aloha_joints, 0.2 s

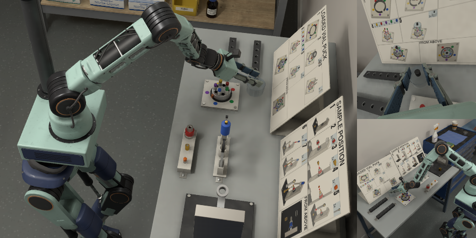R joints -23 51 24 106 42 -41 141, 607 388 69, 78 26 -57, 31 -95 0, 38. Torso joints 382. Base. Camera 492 -1057 1536, -7 63 -77, 99 13 2
[-0.393, 0.882, 0.416, 1.842, 0.738, -0.720, 2.464, 0.28, 0.382, 0.000, 0.000, 0.000]

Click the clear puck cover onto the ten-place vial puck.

[-0.407, 0.893, 0.398, 1.839, 0.720, -0.723, 2.490, 0.28, 0.381, 0.000, 0.000, 0.000]
